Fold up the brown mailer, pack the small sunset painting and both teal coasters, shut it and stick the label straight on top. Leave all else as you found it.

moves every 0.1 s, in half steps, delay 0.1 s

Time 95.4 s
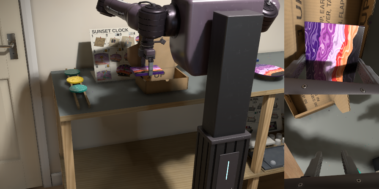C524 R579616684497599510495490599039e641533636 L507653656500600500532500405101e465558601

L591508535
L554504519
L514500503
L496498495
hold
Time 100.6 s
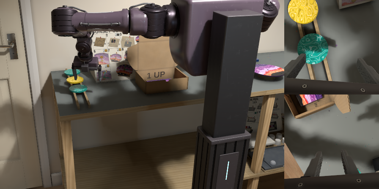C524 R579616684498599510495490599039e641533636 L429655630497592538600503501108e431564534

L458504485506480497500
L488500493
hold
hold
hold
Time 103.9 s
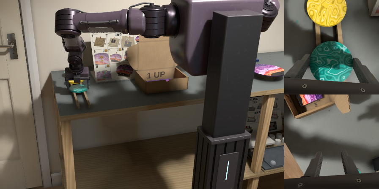C524 R579616684498599510495490599039e641533636 L417670638493591542599500515089e431567545

hold
L505452498500502500500
L516412500500506500500
L544416504500518500500
L571442508500530500500
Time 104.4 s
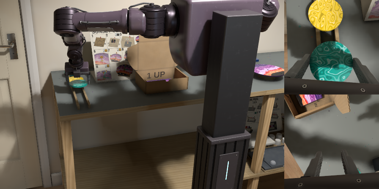C524 R579616684498599510495490599039e641533636 L418661638495591542599500513089e431565541

L584464513500534500500
L586480514500536500500e501490519
L587484512500538500500e501488523
L588484511500538500500
L588484511500536500500
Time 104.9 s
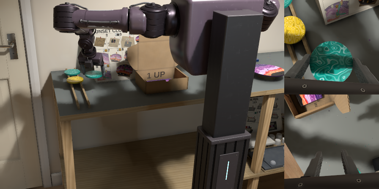C524 R579616684498599510495490599039e641533636 L440652642508591542598500481089e431562542

L590486512500536500500
L597488515500536500500
L603492521500534500500e509492558
L604496524500528500500e516492569
L604498527501524498500e520494571
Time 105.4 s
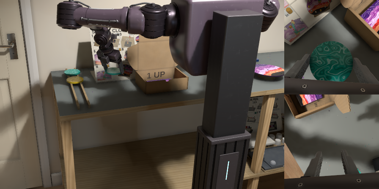C524 R579616684498599510495490599039e641533636 L466649647521591536586500449089e432561553

L603500528501522498500
L601502529500522500500
L601502529500522500500
L602502527500522500500e541500578
L601502529500520500500e546502577
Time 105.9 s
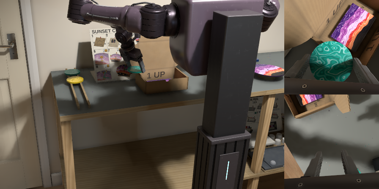C524 R579616684498599510495490599039e641533636 L494650655529591530572500431089e439561572

L601502529500520500500e554506576
L601500529501522498500e558504572
L594500525503520499500
L557502514502512501500
L519498504
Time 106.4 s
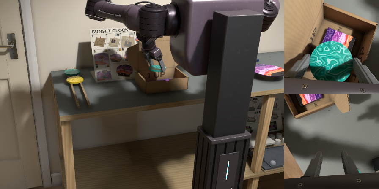C524 R579616684497599510495490599039e641533636 L522651664535591524557500418089e453561592

hold
hold
hold
hold
L497498498
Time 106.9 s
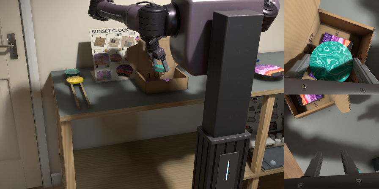C524 R579616684497599510495490599039e641533636 L524651665535591524555500417089e455561593

hold
hold
hold
L497534496
L495568497
